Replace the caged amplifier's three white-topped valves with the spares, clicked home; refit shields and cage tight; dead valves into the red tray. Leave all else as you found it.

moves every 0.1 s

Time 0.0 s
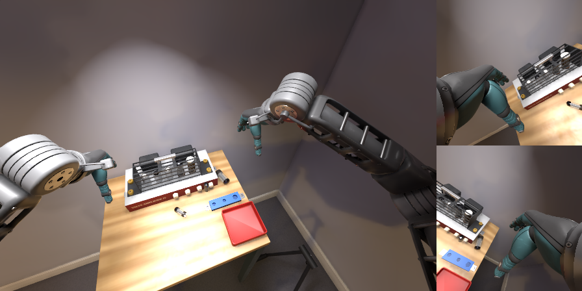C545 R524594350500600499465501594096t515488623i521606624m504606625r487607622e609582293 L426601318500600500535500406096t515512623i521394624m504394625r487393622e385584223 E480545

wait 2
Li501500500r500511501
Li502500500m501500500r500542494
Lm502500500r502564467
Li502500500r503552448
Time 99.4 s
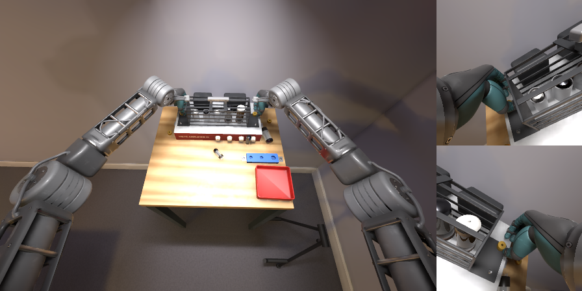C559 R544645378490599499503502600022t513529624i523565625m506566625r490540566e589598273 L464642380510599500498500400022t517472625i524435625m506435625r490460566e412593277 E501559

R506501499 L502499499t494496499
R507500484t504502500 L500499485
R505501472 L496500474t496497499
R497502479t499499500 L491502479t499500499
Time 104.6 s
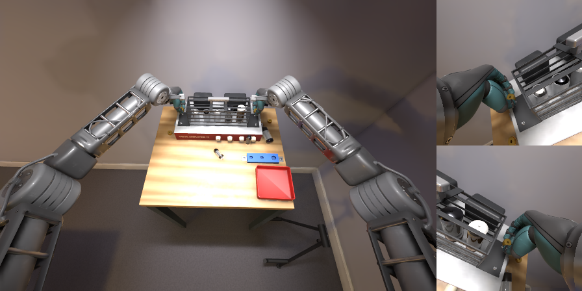C559 R541640375490599499504501600011t515535624i524561625m506559625r490543556e591597272 L462638377511599500497501400010t515465624i523440625m506439625r490457555e407592275 E501559

R500485498m499494497 L488495500t501488496i499507498
R500471496m500494497 L476493500t501486495i499508497m500507497
R496459489 L465509500t502485494
R493454481 L461529500e484507490
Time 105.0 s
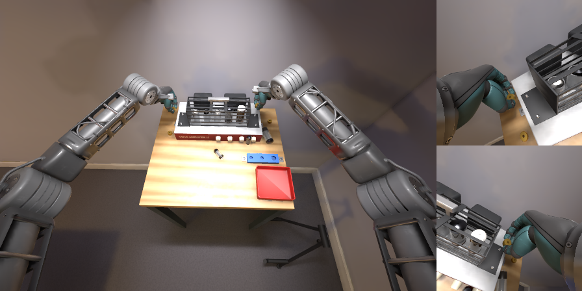C559 R540627372489599499504501600011t515535624i524561625m506559625r490543556e594594272 L451639377511599500497501400010t515465623i524440625m506439624r490457555e403592272 E501559

R487457471t502514495i499492497m500493497 L465544499t502482493i498509497m500509496e489511490
R482469464t502516494i499490496m500492496 L474545500500499501500t502480492i498511496m500510495
R477488459t502518493i498489496m499491495 L485537500t502477491i498512496m500511495
R476507456t502520492m499490495 L495525500500500500500
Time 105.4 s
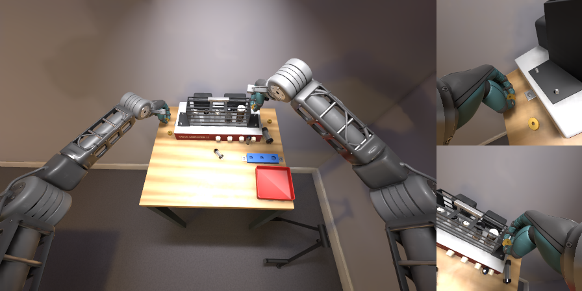C559 R532617356490599500504501600010t515535623i524561625m506559625r490543556e599592270 L441656377510599500498500400010t515464623i524440625m506439625r490457555e400598269 E501559

R476523458t503522491i498489496m499489495e509514490 L500512500t502478491
R478533463t503524491i498487496m500488495 Lm499512494
R481540468t503520492i498488496m500490495
R483545471t502515495i498490497m500492497
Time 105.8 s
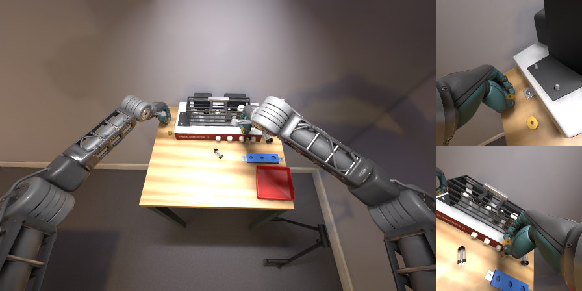C559 R523631341490599499504501600010t515535623i524561625m506559625r490543556e601599266 L441658377511599500498500400009t515464623i524440625m506439625r490457555e401599269 E501559

R485547475t502513496i498491497m500493497 Lt502480492m500511495
R487549479t501512496
R490548483t501511496i498492497m500494497e499518490
R492545487i498493498m500495498e498515491
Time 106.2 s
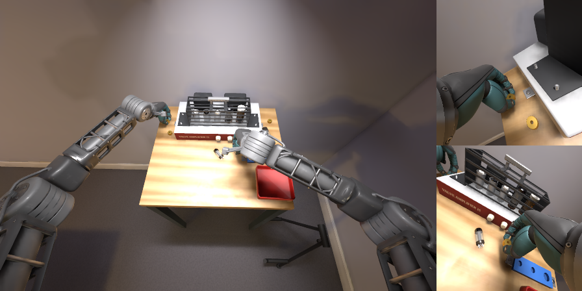C559 R518651332490599499504501600011t515534624i524561625m506559625r490543556e601608261 L441658377511599500497500400009t515464623i524440625m506439625r490457555e401599269 E501559

R496535493t501511497
R498523497t502513496
R500511500i498492497m500494497
Lt502481493i497511496
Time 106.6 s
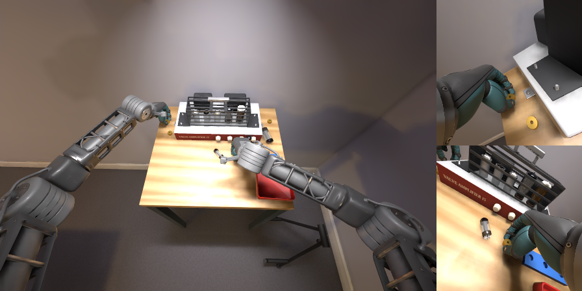C559 R518660331490599499504501600011t515534624i524561625m506558625r490543556e600612259 L441658377511599500497500400009t515464623i524440625m506439625r490457555e401599269 E501559

Rm500495498
hold
Rt501510497i499494498m500496498 Lt502485495i498508497m500508496
Rt500503499i500498499m500499499 Lt501495498i500503499m500503499
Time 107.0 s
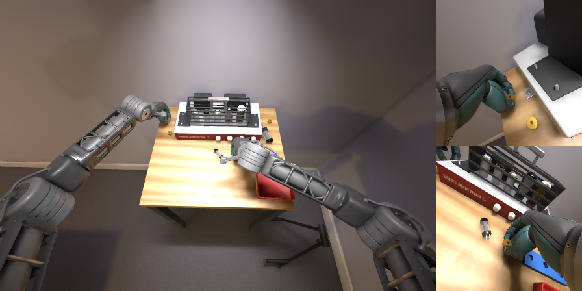C559 R518660331490599499504501600011t516534624i524561625m506558625r490543556e600612259 L441658377511599500497500400010t515465623i524440625m506439625r490457555e401599269 E501559

Rt500499500i500501500m500501500 Lt500501500i500499500m500499500
Rt500497500i500503500m500503500 Lt500503500i500497500m500497500
Rt500495500i500505500m500505500 Lt500504500i500495500m500494500
Rt500493500i500507500m500510501r500498504 Lt500508500i500493500m500492500r500502505
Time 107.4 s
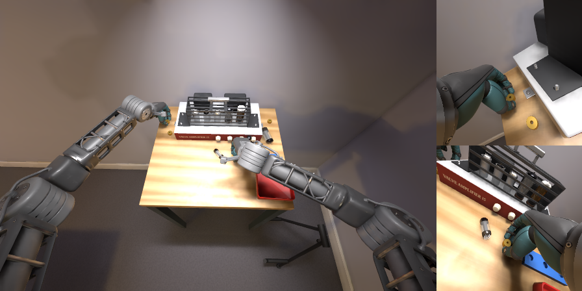C559 R518660331490599499504501600017t515531624i524564625m506561624r490543556e600612259 L441658377511599500498500400016t515468624i524436625m506436625r490457555e401599269 E501559

Ri500504500m500509501r500497506 Lm500495500r500501505
Rt500497500r500498508 Li500497500r500501505
R500499500m501504501 L500499500r500501506
R500489500m501503501r500500504 L500491500t500500501
